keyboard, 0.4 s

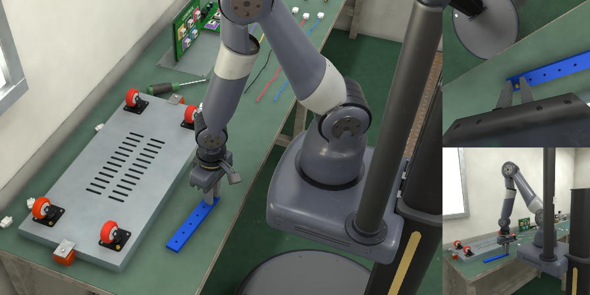R -23 1052 895, 0 100 0, -57 0 -82, 17. Base. Camera 1049, 0 70 71, 100 0 0

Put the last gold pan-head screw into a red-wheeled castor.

> a1 x17
